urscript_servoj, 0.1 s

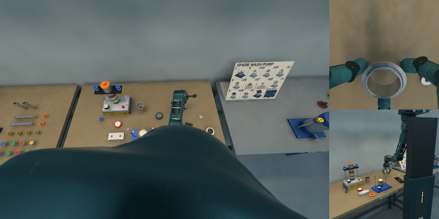R joints -7 21 65 -14 -47 -158, 560 37 59, 1 0 -100, -99 16 -1, 52, tips 0 -34 152, 29 17 152, -30 17 152. Torso joints 818. Base. Camera 91 18 892, 43 13 -89, 29 -96 0
servoj([-0.1188, 0.3609, 1.1295, -0.2459, -0.8201, -2.7547])
rq_move(166)
set_thumb([0.000, -0.034, 0.152])
set_index([0.029, 0.017, 0.152])
set_middle([-0.030, 0.017, 0.152])
set_torso([0.818])
set_base([0.000, 0.000, 0.0000])

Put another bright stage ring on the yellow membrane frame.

servoj([-0.1761, 0.2535, 1.4229, -0.2287, -1.0153, -2.7852])
rq_move(191)
set_thumb([0.000, -0.024, 0.149])
set_index([0.016, 0.009, 0.147])
set_middle([-0.018, 0.010, 0.148])
